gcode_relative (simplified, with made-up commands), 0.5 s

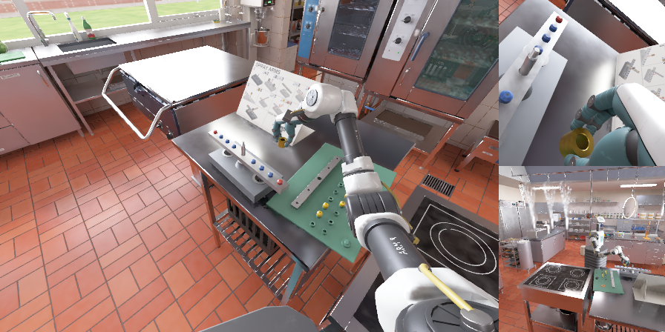R 602 -318 179, 0 1 -100, 95 30 0, 23, tips 15 29 124, 24 67 125, 6 67 125, -10 43 56, -22 42 51. Base. Head -17 44. Camera 73 -30 622, 69 -21 -69, -29 -96 0

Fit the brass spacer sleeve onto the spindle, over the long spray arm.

G91 G1 X47.0 Y103.0 Z17.4 A-0.2 B-0.1 C4.3 S8.2
